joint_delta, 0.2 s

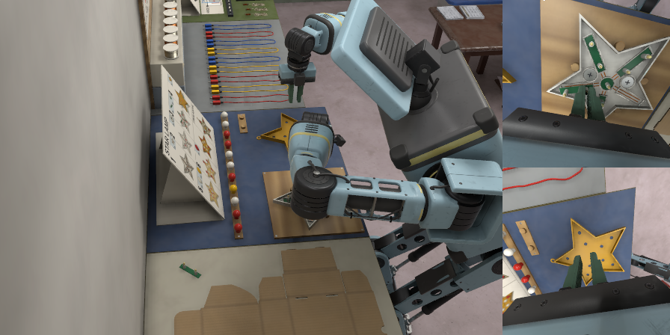R joints 136 80 -95 124 97 -95 -55, 404 -380 121, 1 0 -100, -99 -17 -1, 16. L joints 127 4 -97 106 -87 81 -74, 376 -62 49, -1 -1 -100, -7 100 -1, 6. Torso joints 323. Base. Camera 569 1186 1222, -1 -74 -67, -100 0 1

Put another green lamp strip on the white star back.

R500500500500500500499500 L500489496483512514493494 B500500500
